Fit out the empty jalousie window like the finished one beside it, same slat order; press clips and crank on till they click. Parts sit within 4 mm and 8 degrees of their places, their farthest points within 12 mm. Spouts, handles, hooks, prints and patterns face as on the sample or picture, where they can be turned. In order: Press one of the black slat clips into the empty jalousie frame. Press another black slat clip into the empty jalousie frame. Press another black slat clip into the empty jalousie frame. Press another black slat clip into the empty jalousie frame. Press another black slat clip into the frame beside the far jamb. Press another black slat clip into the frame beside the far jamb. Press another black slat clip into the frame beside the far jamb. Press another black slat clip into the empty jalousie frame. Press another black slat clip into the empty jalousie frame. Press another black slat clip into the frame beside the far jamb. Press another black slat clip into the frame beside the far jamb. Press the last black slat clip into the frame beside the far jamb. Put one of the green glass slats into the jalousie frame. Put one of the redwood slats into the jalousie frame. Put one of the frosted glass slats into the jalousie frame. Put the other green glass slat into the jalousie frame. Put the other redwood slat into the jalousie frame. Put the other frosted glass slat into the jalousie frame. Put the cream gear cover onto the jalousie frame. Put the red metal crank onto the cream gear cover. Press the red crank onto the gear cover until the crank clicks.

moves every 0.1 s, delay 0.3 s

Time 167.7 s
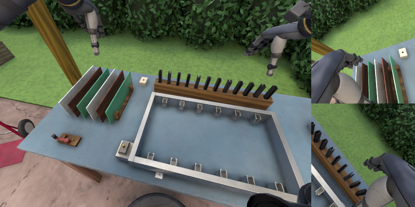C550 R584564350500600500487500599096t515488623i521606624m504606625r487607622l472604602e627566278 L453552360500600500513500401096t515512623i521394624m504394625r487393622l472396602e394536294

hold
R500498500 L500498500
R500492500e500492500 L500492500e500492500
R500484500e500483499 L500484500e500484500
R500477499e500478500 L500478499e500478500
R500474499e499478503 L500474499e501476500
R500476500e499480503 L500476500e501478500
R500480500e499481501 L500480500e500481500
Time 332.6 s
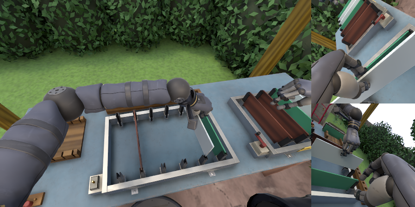C550 R611596331451587512416450521011t515529625i515565625m506543574r490541566l479539560e627589255 L541617332501598519402504482000t515461624i523446625m507446625r490458556l478458551e438570309

L500506500
L500506500
L500506499
L499505500
hold
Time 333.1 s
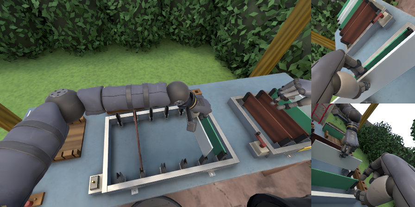C550 R611596331451587512416450521011t515529625i515565625m506543574r490541566l479539560e627589255 L541620332501598519402505482000t515461624i523446625m507446625r490458556l478458551e438572309

L499501501
hold
L500501501t502475489i498512495m498513493
L500506501t503466483i497516493m498517491
L499512501t504465482i497517492m498518490e500504499
L499518501r500499500e500507498
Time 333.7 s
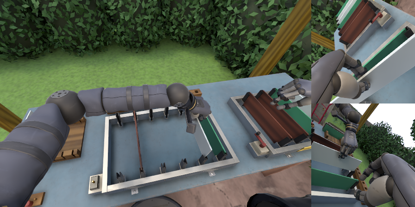C550 R611596331451587512416450521011t515529625i515565625m506543574r490541566l479539560e627589255 L541621332501598519402504482000t515461624i523446625m507446625r490458556l478458551e438573309

L499522502e500510497
L499526501t503464481
L499528501
L500529500
L500528498500501500500
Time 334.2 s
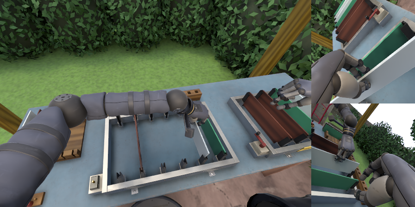C550 R611596331451587512416450521011t515529625i515565625m506543574r490541566l479539560e627589255 L541629332501598520402504482000t515461624i528447625m505447625r490457556l478458551e438576308

L500523498
L500518499
L499515499t505463480i492513493e501512495
hold
hold
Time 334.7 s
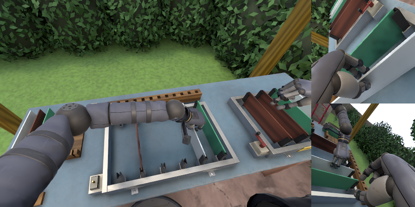C550 R611596331452587512416450521011t515529625i515565625m506543574r490541566l479539560e627589255 L542640333502598520402505482000t515461625i528448624m505448625r490457556l478458551e439583306

Li498516493
L499513502t505472487i500513495m500513493
L499507502t502490497i501505499m500505498
L499501503t501501500i501499500m501500500
L500501503t501502500i499498500m503498500
L499500502t500503500i499497500m501497500
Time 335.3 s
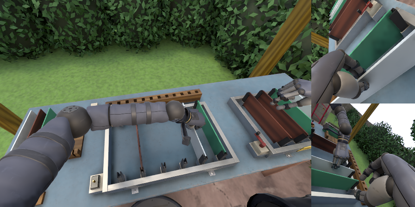C550 R611596331452587512416450521011t515529625i515565625m506543574r490541566l479539560e627589256 L542641333502598520402506483000t512460624i520446624m503447625r490457556l478458551e440585306

L499491500t500503500i499496500m500496500
L499480500t501507500i501492500m501492500r500502503l501502502
L495472500t501505500i502493500r500501503l500501503
L488470499t501504500i503496501m502495500r500502506l501502505
L470477499t501501500r500501504l500501503
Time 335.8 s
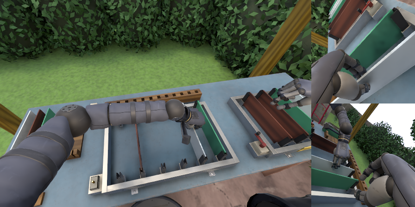C550 R611596331451587512416450521011t515529625i515565625m506543574r490541566l479539560e627589255 L541639332501598520402504482006t513464624i520443625m504443625r490457556l478458551e439583305

L454488498m501500500r500500502e455491496
L447496498500500499500r500500502l500500502e449493491
L446500498r500500502
L446501498
L447501498499500500500r500500502l501500502
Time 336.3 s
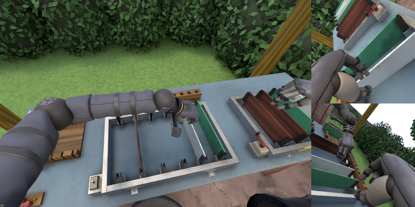C550 R611597331451587512416450521011t515529625i515565625m506543574r490541566l479539560e626589255 L531627332501598520402505482018t514470624i523437626m506436625r490459562l478460556e425577306

L447501498
L447501498499500499500
L446501498r500501501e458490470
L446501498e461487469
L447501498
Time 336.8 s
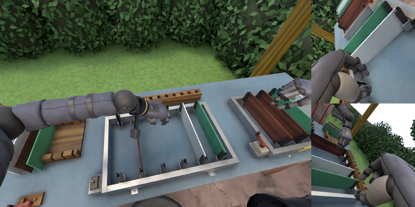C550 R611596331451587512416450521011t515529625i515565625m506543574r490541566l479539560e627589255 L499626331502598520402506482018t515470624i523437626m506437625r490459565l479461559e398574295

L447501498
L447501498
L447501498500500499500
L446501498
L446501498
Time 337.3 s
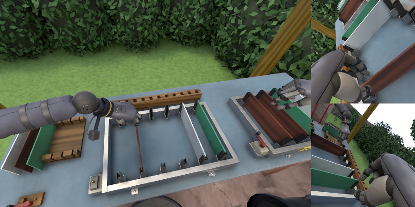C550 R611596331451587512416450521011t515529625i515565625m506543574r490541566l479539560e627589255 L469627330503598519402507482018t515470624i523437626m506437625r490460566l479461559e377569277

L447501499
L447501499e488492471
L447501498500501500500e491491476
L447501498
L446501498499500499500
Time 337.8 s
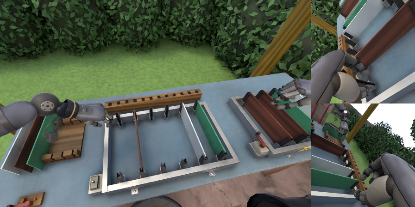C550 R611596331451587512416450521011t515529625i515565625m506543574r490541566l479539560e627589255 L439627329504598520402508482018t515470624i523437626m506437625r490460566l479461559e365566257

L446501498
L447501499
L447502498
L447501498500500500500
L447501498
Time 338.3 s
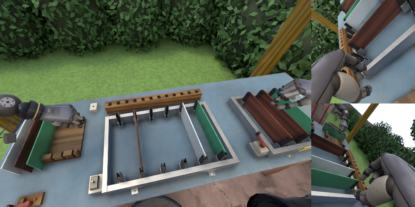C550 R611596331451587512416450521011t515529625i515565625m506543574r490541566l479539560e627589255 L409627328506598519402509482018t515470624i523437626m506437625r490460566l479461559e361563244

L447502498500500500500e500499505
L449505498e501500510
L459512499
L472521499
L485523500
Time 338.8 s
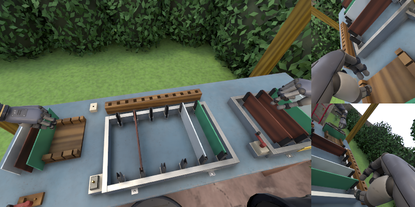C550 R611596331451587512416450521011t515529625i515565625m506543574r490541566l479539560e627589255 L383628327507598519402510483018t515470624i523437626m506437625r490460566l479461559e361562242

L496520500
L500518500
L501514500500500500500
L500508500
hold
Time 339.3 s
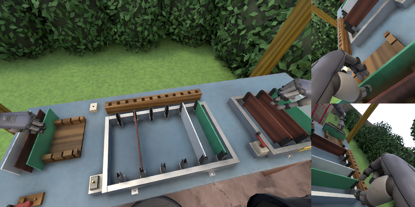C550 R611596331452587512416450521011t515529625i515565625m506543574r490541566l479539560e627589255 L366638326507598519402510483018t515470624i523437626m506437625r490460566l479461559e363567247

hold
hold
Lt500495500i500506500m500505500
hold
Lt500495500i500506500m500505500
Lt500495500i500506500m500505500
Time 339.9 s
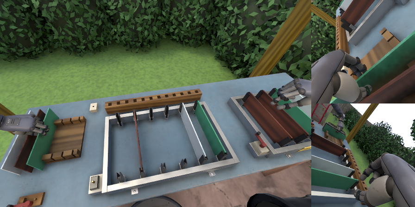C550 R611596331451587512416450521011t515529625i515565625m506543574r490541566l479539560e627589255 L366642326507598519402510483017t515470624i523437626m506437625r490460566l479461559e363569249

Lt500495500i500506500m500505500
Lt500495500i500506499m500505500
Lt500499500i500503499
L500501500t501492497i499505498m500503498r500500499
Lt502485495i498508497m499505497r500500497l500500497
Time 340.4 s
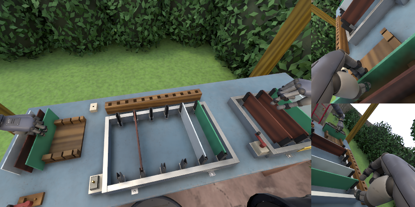C550 R611596331451587512416450521011t515529625i515565625m506543574r490541566l479539560e627589255 L366642326507598519402510483003t515463625i524445626m506445626r490460566l479461559e363569249

Lt502481492i497510496m499507495
Lt502482493m499507496r500500497l501500497
Lt502482493i497511496m500508496r500500497l501499498
Ll501499498
Lr500500497l500500498
L500499500l500500498
